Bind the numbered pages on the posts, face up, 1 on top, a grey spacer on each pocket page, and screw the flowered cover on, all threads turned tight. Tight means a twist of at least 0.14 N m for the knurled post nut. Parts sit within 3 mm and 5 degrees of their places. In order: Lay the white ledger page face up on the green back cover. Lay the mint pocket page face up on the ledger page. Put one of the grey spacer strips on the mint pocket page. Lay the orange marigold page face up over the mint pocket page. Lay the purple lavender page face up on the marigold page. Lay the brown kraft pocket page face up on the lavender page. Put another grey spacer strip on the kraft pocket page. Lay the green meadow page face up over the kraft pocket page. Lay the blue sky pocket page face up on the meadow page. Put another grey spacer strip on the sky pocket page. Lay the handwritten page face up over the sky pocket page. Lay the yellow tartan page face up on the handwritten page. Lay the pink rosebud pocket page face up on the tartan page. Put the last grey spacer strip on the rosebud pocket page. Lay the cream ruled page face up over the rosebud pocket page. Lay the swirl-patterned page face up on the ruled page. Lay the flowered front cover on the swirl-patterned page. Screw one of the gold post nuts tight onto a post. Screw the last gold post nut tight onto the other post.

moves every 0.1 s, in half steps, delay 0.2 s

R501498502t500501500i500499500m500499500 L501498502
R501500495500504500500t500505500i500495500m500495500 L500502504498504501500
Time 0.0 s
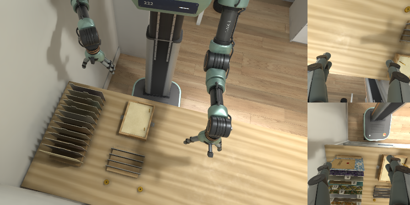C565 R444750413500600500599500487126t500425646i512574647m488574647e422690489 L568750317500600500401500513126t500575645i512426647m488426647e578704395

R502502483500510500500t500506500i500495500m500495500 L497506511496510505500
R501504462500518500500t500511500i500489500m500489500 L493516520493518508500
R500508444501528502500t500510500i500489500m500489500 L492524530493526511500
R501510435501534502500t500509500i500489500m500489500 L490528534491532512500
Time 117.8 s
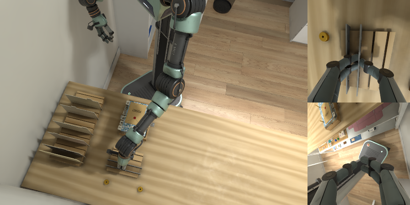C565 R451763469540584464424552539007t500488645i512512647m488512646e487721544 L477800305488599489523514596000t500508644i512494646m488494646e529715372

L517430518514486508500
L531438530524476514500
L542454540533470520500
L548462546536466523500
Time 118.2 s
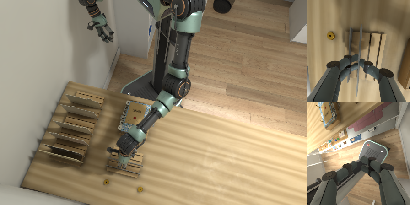C565 R452763469540584464424552539007t500488645i512512647m488512646e487721544 L479789307486599492518510598000t500508644i512494646m488494646e537715371

L547464549538464522500
L547466549538464522500
L544468548536464523500
L543470551538462522500
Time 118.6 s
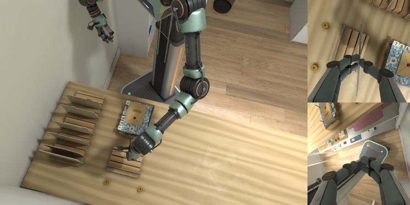C565 R452763469540584464424552539007t500488645i512512647m488512646e487721544 L487780317471595511494487599000t500508644i512494646m488494646e557711369

L541478550538464522500
L539488551537466525500
L536496553537464525500
L531504554536464523500
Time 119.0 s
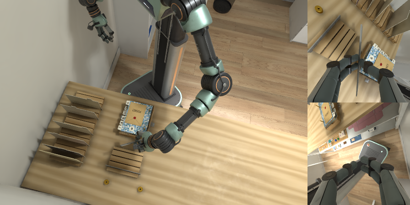C565 R452763469540584464424552539007t500488645i512512647m488512646e487721544 L496774327452584525473459587000t500508644i512494646m488494646e576701368

L528510556536464523500
L526520557538464522500
L523526556538464522500
L521528557536464523500
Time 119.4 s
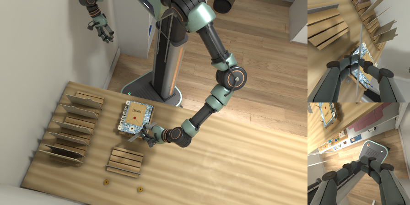C565 R452763469540584464424552539007t500488645i512512647m488512646e487721544 L502774337434569529463436568000t500508644i512494646m488494646e588694372

L521530560536464523500
L519528556535466521500
L518526552533468520500
L515520542525474515500
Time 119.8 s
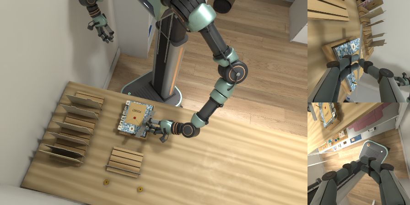C565 R452763469540584464424552539007t500488645i512512647m488512646e487721544 L507780350415547524462414533000t500508644i512494646m488494646e591700383

L510514529517484509500
L505508516509492504500
hold
hold
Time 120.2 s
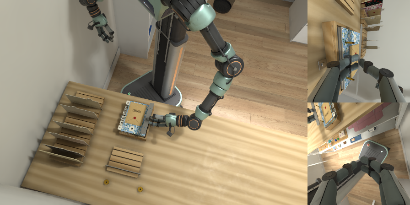C565 R452763469540584464424552539007t500488645i512512647m488512646e487721543 L510785359407532514469405509000t500508644i512494646m488494646e591705394

hold
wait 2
L497498502
L496498500
hold
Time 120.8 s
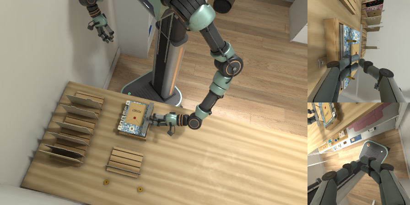C565 R452763469540584464424552539007t500488645i512512647m488512646e487721543 L510785359406532514469405507000t500508644i512494646m488494646e591706394

hold
hold
L499502503
L498506501502500499500
L496508500504498500500
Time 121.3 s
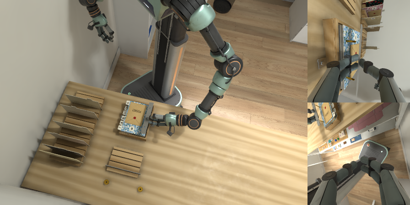C565 R452763469540584464424552539007t500488645i512512647m488512646e487721544 L509785359406532514469405507000t500508644i512494646m488494646e591706394

L497510499
L498510501
L498510501
L498510501
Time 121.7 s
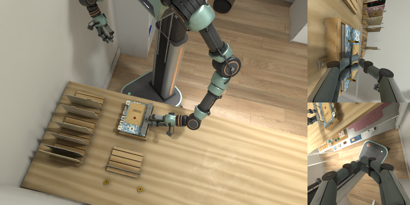C565 R452763469540584464424552539007t500488645i512512647m488512646e487721544 L509787359406531514469405505000t500508644i512494646m488494646e589708395

L501510502
L501508502
L500506500
L500502500
